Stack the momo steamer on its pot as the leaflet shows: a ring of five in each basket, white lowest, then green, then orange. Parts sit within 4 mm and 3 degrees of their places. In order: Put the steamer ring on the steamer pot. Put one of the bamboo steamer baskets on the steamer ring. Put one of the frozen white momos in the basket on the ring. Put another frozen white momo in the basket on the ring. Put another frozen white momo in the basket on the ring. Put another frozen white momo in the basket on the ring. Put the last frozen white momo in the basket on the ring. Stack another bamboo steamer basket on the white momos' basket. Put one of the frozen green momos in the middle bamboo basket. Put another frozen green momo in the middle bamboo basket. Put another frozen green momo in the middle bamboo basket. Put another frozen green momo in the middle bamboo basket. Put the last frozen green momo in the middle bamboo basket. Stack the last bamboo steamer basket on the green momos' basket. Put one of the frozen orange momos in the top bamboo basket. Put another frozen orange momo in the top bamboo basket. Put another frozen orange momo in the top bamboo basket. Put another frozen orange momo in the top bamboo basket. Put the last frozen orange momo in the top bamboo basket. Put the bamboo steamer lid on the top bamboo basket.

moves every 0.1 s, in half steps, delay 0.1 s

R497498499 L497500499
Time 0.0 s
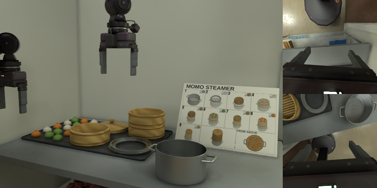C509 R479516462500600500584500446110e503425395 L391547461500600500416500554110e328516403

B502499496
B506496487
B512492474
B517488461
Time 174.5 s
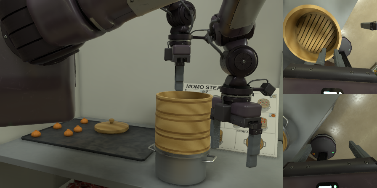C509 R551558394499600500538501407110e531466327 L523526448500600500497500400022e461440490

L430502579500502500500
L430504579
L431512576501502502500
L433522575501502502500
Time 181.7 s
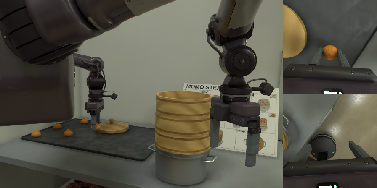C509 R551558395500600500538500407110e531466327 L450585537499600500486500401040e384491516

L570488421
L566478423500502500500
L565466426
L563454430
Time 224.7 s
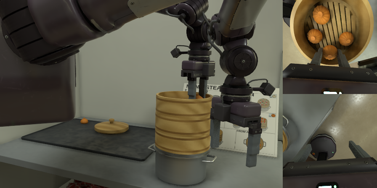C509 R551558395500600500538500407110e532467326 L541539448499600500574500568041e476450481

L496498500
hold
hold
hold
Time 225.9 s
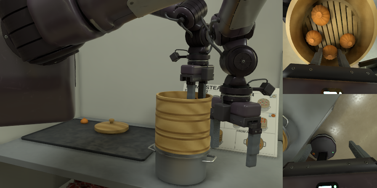C509 R551558395500600500538500407110e532467326 L541541448500600500574500568041e476451482

L498512501
L496508502
L496506500500500500510
L496502502500500500508
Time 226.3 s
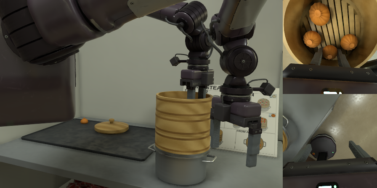C509 R551558395500600500538500407110e532467326 L541544448500600500574500568041e477451482

hold
hold
hold
hold
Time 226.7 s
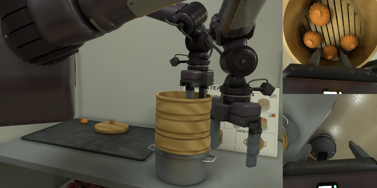C509 R551558395499600500538501407110e532467326 L541544448499600500574500568049e477452482

L497494499
L497474499
L496450500
L494432501
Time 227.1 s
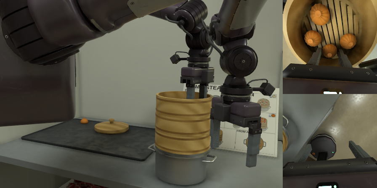C509 R551558395499600500538500407110e532467326 L541537448500600500574500567049e475449481

L492426506
L479440524
L460462550500502500503e461478529
L444484571501504502500e450484546
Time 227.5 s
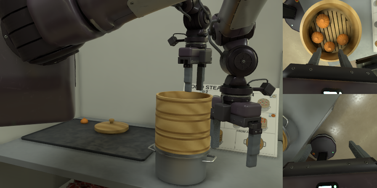C509 R551558394499600500538501407110e532467326 L536525456500600500575500567049e468443484

L435494583501506502500e444490553
L430500588504506503500
L430502588504508503500
L433510584504510503500
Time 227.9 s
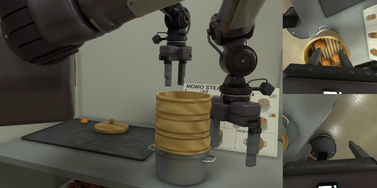C509 R551558395499600500538500407110e532467326 L521526475499600502578500562052e454441497

L434520581505510504500e448508538
L436534578505510504500e452512534
L440544576504510503500e456520536
L444556571504508503500
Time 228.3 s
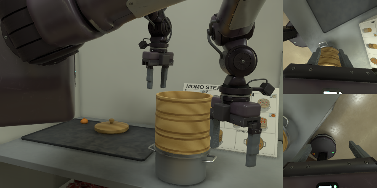C509 R551557395499600500538500407110e532467326 L509533491497600504582500557052e441445507

L448568565505508502500
L451574559505510502500
L455576557504510503500e479550533
L455578557504508503500e479564538
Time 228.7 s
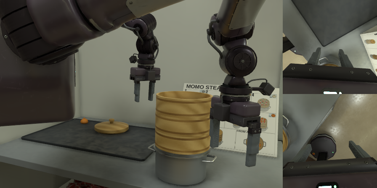C509 R551558395500600500538500407110e532467326 L498552506495600508587500550052e434454515

L452578556505508502500e475568535
L454576555505510502500e473566530
L455576557505510502500e470566524
L453574558505510502500e464568521
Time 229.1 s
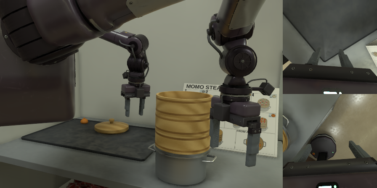C509 R551558395500600500538500407110e532467326 L488569520494599511590500543052e426469522

L450570560505510502500e459568517
L447560568505508502500e454562510
L443550572505508502500e446556505
L438536577504510500500e445540499
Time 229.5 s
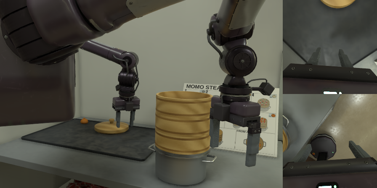C509 R551557395500600500538500407110e532467326 L476582535493599515593501537052e414484524

L437524579504510500500e445530497
L437512582505510502500
L433504584505510502500
L437498582504510500500
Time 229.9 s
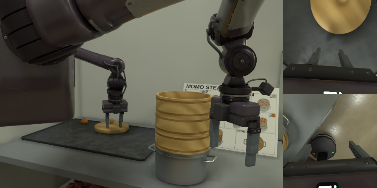C509 R551557395500600500538500407110e532467326 L463585552494598518595500530052e401489522

L435498583505508502500
L435498583507508501500
L435496583507510501500
L435496583505510502500
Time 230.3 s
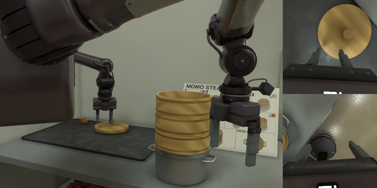C509 R551557395500600500538500407110e532467326 L449585571495597522597500524052e393491520

L435498583504510500500
L436496585504510500500
L435496583505510502500
L437496582505508502500
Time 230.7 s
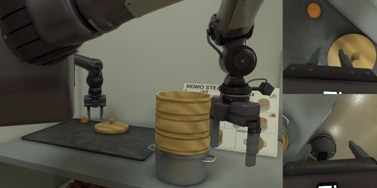C509 R551557395500600500538500407110e532467326 L434585591496597525599500516052e393491520

L435498583504508500500
L436498580504506500500
L440500576504504500500
L456502559
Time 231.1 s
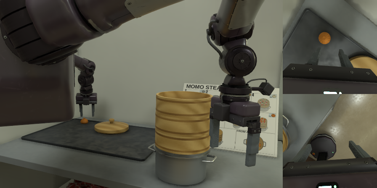C509 R551557395500600500538500407110e532467326 L420586609497596527599500512052e403491523

L470504538
L486502516
hold
L497498495
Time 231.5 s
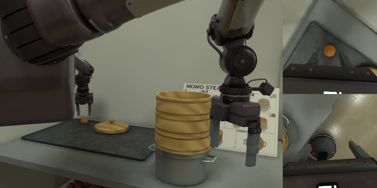C509 R551558395500600500538500407110e532467326 L417587615497596528599500511052e410494524

hold
L499500494
L501514493
L500528491
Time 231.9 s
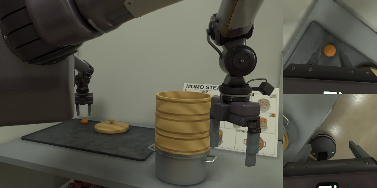C509 R551557395500600500538500407110e532467326 L416588615497596528599500511052e410495524

L500536491
L501536493
L500528496
L500516496
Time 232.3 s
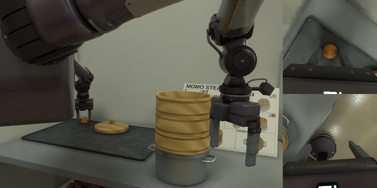C509 R551557395500600500538500407110e532467326 L417597614497596528599500511052e412499524

L500506496
hold
hold
L498496496500500500460
L498496496500500500460
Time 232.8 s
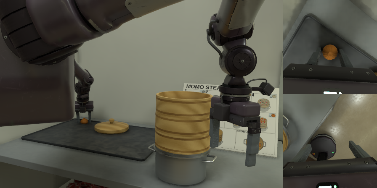C509 R551557395500600500538500407110e532467326 L417598614497596528599500511052e413500524

L500496496500500500460
hold
hold
L497498495500500500460
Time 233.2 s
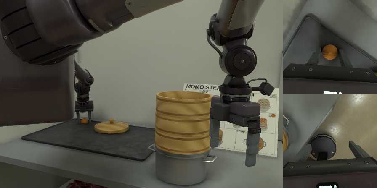C509 R551557395500600500538500407110e532467326 L417598614497596528599500511042e413500524

L498494496500500500490
L498474496502500499490
L500452496503500501490
L502434490
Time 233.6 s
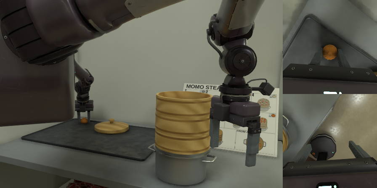C509 R551558395500600500538500407110e532467326 L417594614497596528599500512041e410496524

L509428482
L527444457497500499500
L548466432
L563482421500500500500
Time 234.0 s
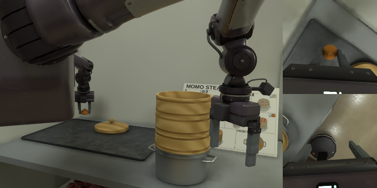C509 R551557395500600500538500407110e532467326 L421582608497596528599500511041e397491521

L566492414
L567498412
L570500412
L570500412
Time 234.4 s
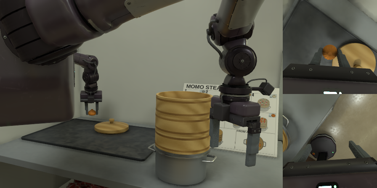C509 R551557395500600500538500407110e532467326 L438580587497596529599500512041e389491518

L567498412
L565498412
L568498413
L568498413
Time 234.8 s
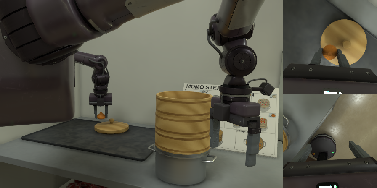C509 R551558395500600500538500407110e532467326 L451580571497596529599500512041e391491519

L565500412
L565498412
L568496413
L568492413e570492518
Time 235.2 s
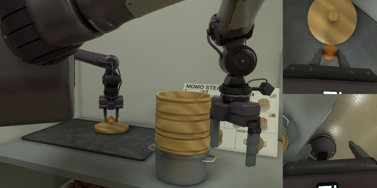C509 R551558395500600500538500407110e532467326 L466580552497596528599500512041e401490522

L566486414e577488514
L563472418e575486511
L562460419e577480505
L559448422e577460501
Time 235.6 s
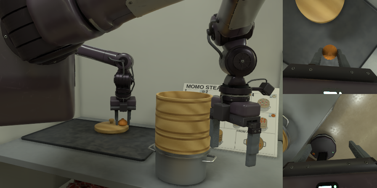C509 R551558395500600500538500407110e532467326 L481576533497596528599500511041e417487525

L554436430e578436494
L548426437e575420484
L543420440e568414474
L542418442e561416466
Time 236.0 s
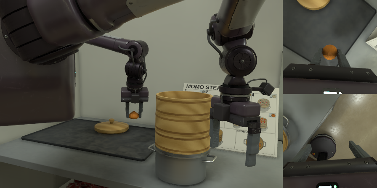C509 R551557395500600500538500407110e532467326 L493562518497596528599500512041e432471522

L544416441e557422462
L544418441e553424455
L544420441e549426448
L546420440e547424438
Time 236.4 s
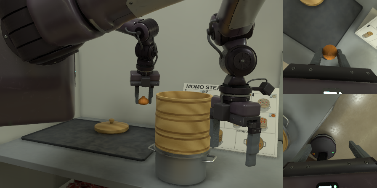C509 R551558395500600500538500407110e532467326 L503544506497596528599500512041e442453512

L547422438e544420423
L551430433e545422412
L554440430e546436406
L559456422e554462414
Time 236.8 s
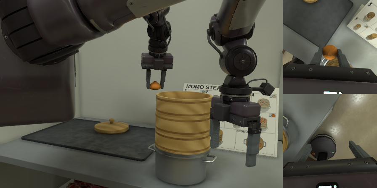C509 R551557395500600500538500407110e532467326 L515528491497596528599500512041e451436493

L563474421e559480418
L558496425e559492422
L550516436e557510441
L529542460e548526475
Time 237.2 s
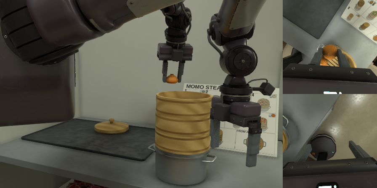C509 R551558395500600500538500407110e532467326 L528524474496596529599500512041e463434477

L510562484
L499562498
L495550503
L495528503
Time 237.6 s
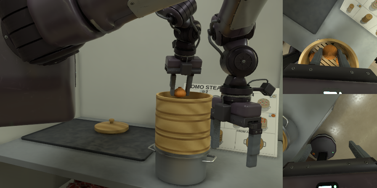C509 R551558395500600500538500407110e532467326 L531538471496596528599500512041e469440478

hold
hold
hold
hold
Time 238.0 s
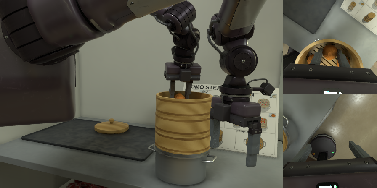C509 R551558395500600500538501407110e532467326 L531539471497596528599500512041e470441478

L498498501
R498506510503500501500
R501520524509498504500
R502534539517496507500
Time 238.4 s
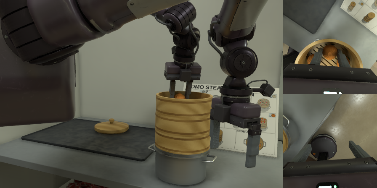C509 R551560397498600503538504408110e532469327 L531539471497596528599500512041e470441478

R502542548523496510500
R503544555529496512500e509538504
R502544557531494513500
R499540559531494511500
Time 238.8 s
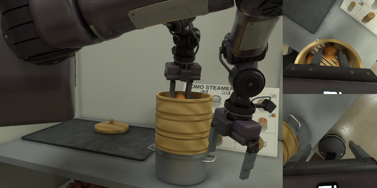C509 R553570409488597523540526412110e534477327 L531539471497596528599500511041e470441478

R492534563529494512500
R486524561523496510500
R483510549
R483500536504500500500
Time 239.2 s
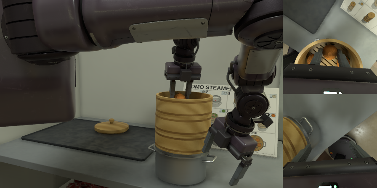C509 R550575422481591538540542419110e536485330 L531539471497596528599500512041e470441478

R485498523
R489498513e503498514
R493498508e502498513
R495500507e502500513
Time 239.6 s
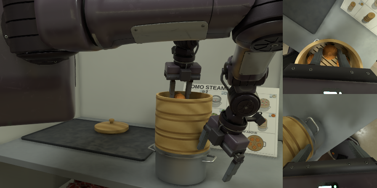C509 R549575425481590538540543419109e536485332 L531539470497596528599500511041e470441478

R496500505
hold
hold
hold
hold
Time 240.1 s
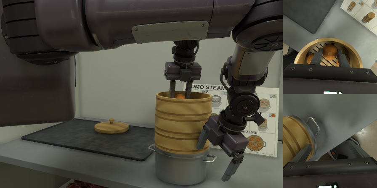C509 R549575425481590538540543419109e536485333 L531539470497596528599500511041e470441478

R495500503
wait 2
R496500502
hold
R497500499 L496500502
R503500489 L497508504
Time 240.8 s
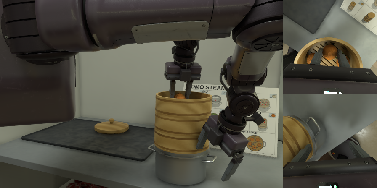C509 R549575425481590538540543419110e536485333 L531539471497596528599500511041e470441478

R511498474497500499500 L496516505
R520494456491500496500 L497516504
R525490444482500491500 L496514500
R527482443476500488500 L496508500
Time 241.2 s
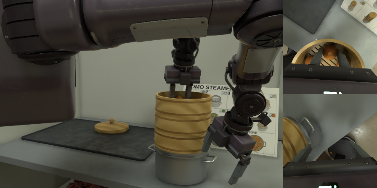C509 R553575417484593532542536416110e536482330 L531542471497596528599500512041e471442479

R524474447470500486500e499458525 L496504502500500500510
R522468451467500483500e499452537 L496502502500500500508
R522466455468500482500 L496498502
R519468459473500487500 L498476501
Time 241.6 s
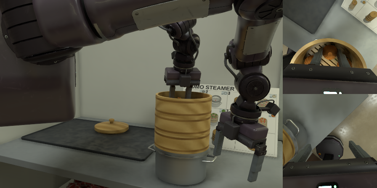C509 R559568405495599510544511411110e535473334 L531543471496596528599500512051e471443479

R516474465479500490500 L497450499
R509484478 L496432500
L494426505
L482442530500502500500
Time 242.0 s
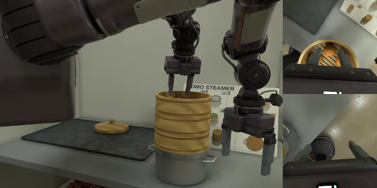C509 R561565400499600501545501411110e534470335 L531529472497596528599500511049e466437478

L468466555497504499500
L455490579496506500500
L448506592496508500500
L444518592493508499500e442508561
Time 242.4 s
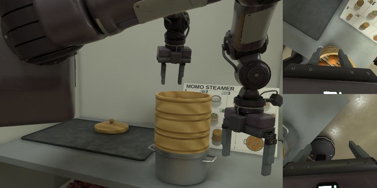C509 R561565400499600501545501411110e534470336 L522526488498597526600500507049e454436490

L444526587493508499500e442512557
L444534583494510501500e445530564
L445538580494510501500e448548569
L445544580494510501500e446560570
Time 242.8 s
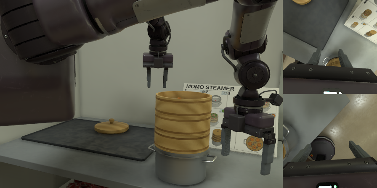C509 R561565400499600501545501411110e534470336 L509535509500598519600500498049e440442505

L446546579495510498500e447560559
R497498499 L445546578496510500500e445562551
L445546576494510501500e447568545
L445546576494508501500e449568537
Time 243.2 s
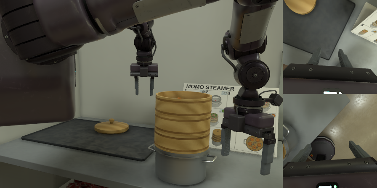C509 R561565401499600501545501411110e534470335 L499544525501599515600500491049e426456517

L445544578496510500500e452568529
L445544578496510500500e456566523
L445544578494510501500e462564517
L446546575494510501500e472556512
